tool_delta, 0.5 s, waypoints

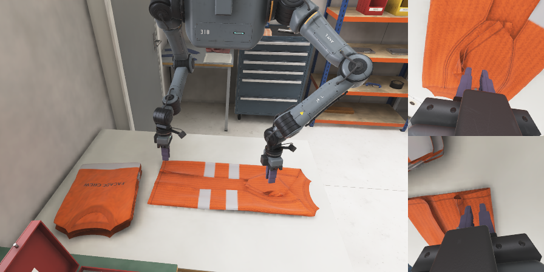R -181 806 962, -1 99 -11, 10 11 99, 16. L 278 802 813, 2 99 -11, -14 11 98, 20. Base. Camera 869, 0 58 81, 100 0 0

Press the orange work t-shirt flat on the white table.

R500503499505500500497 L500504499506500498500 B500500500
